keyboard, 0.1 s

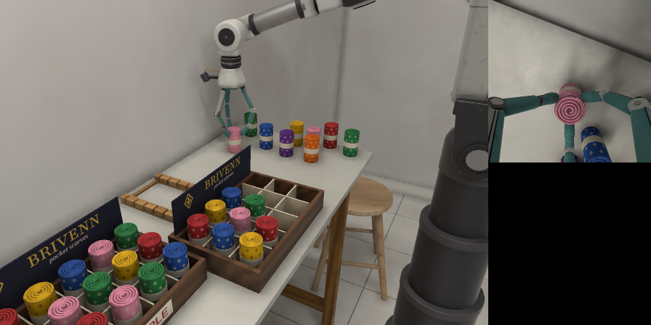R -44 461 1109, 0 100 0, 66 0 75, 38, tips 0 -24 199, 22 12 199, -24 13 199. Base. Camera 531, -1 46 89, 100 2 0

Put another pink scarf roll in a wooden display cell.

> r5 x15
